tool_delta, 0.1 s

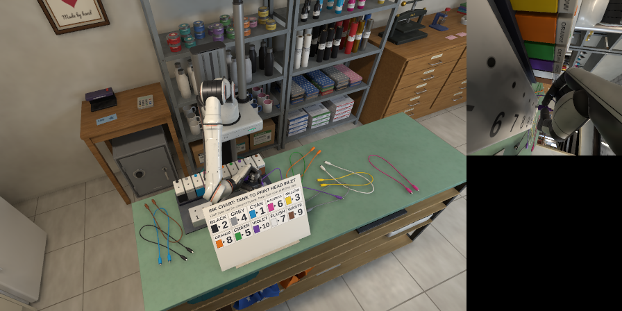R 72 1026 766, 85 53 0, 3 -6 100, 0, tips 21 53 155, 26 80 159, 9 65 88, -14 61 79, -31 59 72. Base. Camera 1960, -5 73 69, 100 7 0

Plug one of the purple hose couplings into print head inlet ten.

R503499500500501500500t507525486i506475483m500500500r500500500l501500500 B500500500
